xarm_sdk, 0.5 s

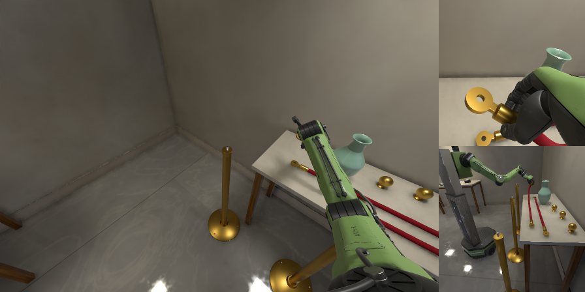R 571 -579 956, 35 -8 -93, -1 -100 8, 22, tips 15 28 124, 24 64 125, 6 64 125, -10 43 56. Base. Camera 131 -24 1478, 71 -21 -67, -28 -96 0
arm.set_servo_cartesian([571.0, -579.5, 956.0, 174.9, -20.8, 1.4])
arm.set_gripper_position(193)
arm.move_thumb(14.9, 27.7, 124.0)
arm.move_index(23.6, 64.5, 124.9)
arm.move_middle(6.1, 64.5, 125.1)
arm.move_ring(-10.0, 43.0, 55.6)
base.move(0.0, 0.0, 0.0)

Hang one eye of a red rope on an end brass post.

arm.set_servo_cartesian([570.0, -579.2, 957.9, 175.0, -21.1, 1.5])
arm.set_gripper_position(64)
arm.move_thumb(17.1, 47.8, 117.2)
arm.move_index(22.5, 55.6, 122.3)
arm.move_middle(5.6, 53.8, 121.0)
arm.move_ring(-9.9, 43.0, 55.5)
base.move(32.2, 1.4, 5.3)
